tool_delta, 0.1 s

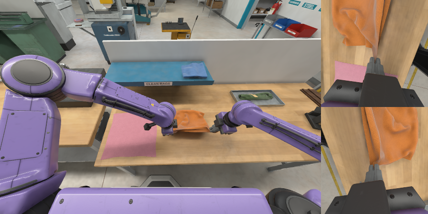R 286 534 262, -17 97 14, -3 -15 99, 3. L 47 533 257, 17 97 16, 3 16 -99, 4. Base. Head 0 52. Camera 636, 0 79 62, 100 0 0

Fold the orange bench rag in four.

R494464524502499500501 L493537524498500500502 B500500500
